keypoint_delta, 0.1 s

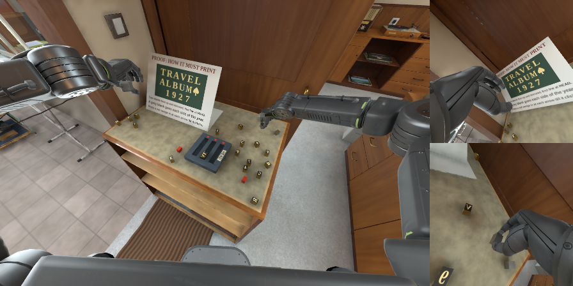R 230 466 510, 0 100 1, -6 -1 100, 8, tips 13 25 104, 13 54 105, 5 36 55, -8 34 50, -18 33 45. L -239 224 424, 3 88 47, -4 47 -88, 31, tips 13 -18 104, 18 -61 105, 3 -61 105, -10 -62 102, -23 -64 92. Base. Camera 540, 0 76 65, 100 0 0

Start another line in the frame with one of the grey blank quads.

R445480471501499507494499489t501514496i502487495m500500499r500500499l500500499 L500500500499502496499498504t500500500i500499500m500501500r500500500l500500500 B500500500
